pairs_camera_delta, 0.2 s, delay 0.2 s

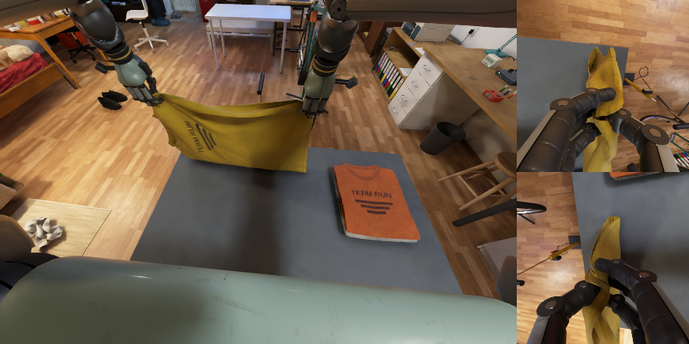R 167 -205 580, 2 38 93, -9 92 -38, 4, tips 0 -8 144, 23 0 146, 0 13 146, -23 -1 144. L -357 -250 602, 2 37 93, 10 -92 37, 1, tips 0 8 144, 23 5 142, 0 -10 149, -23 4 143. Base. Head 5 55. Camera 736, 0 -57 -82

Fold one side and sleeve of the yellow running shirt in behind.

R: position x=+1 y=-58 z=-24 rotation rx=+5.3 ry=+0.3 rz=-0.4 grip=-4 thumb thumb_x=+0 thumb_y=+16 thumb_z=-8 index index_x=+0 index_y=-9 index_z=-4 middle middle_x=+0 middle_y=-10 middle_z=-3 ring ring_x=+0 ring_y=-3 ring_z=-1 | L: position x=+2 y=-57 z=-25 rotation rx=+5.4 ry=+0.4 rz=-0.2 grip=-1 thumb thumb_x=+0 thumb_y=-16 thumb_z=-9 index index_x=+0 index_y=+0 index_z=+0 middle middle_x=+0 middle_y=+18 middle_z=-8 ring ring_x=+0 ring_y=+3 ring_z=-1
